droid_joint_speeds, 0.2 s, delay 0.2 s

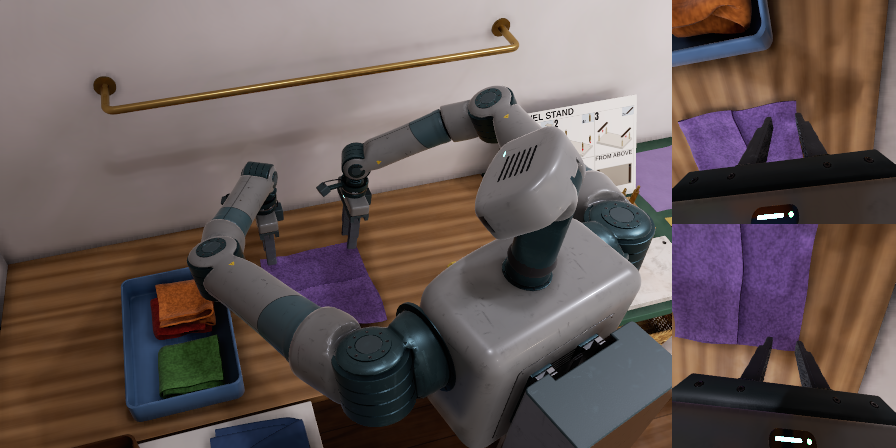R joints 85 20 -116 79 -85 59 -16, 660 -96 858, -2 8 -100, 96 -28 -4, 42. L joints 71 14 -86 58 77 -81 -63, 724 110 857, -5 1 -100, 96 -29 -5, 42. Torso joints 808. Base. Camera -268 512 2099, 58 -36 -73, -52 -85 0

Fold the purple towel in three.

[0.00, 0.00, 0.00, -0.01, 0.00, 0.00, -0.01, 0.67, -0.01, -0.01, 0.00, -0.01, -0.01, 0.01, 0.00, 0.67, 0.000, 0.000, 0.000, 0.00]
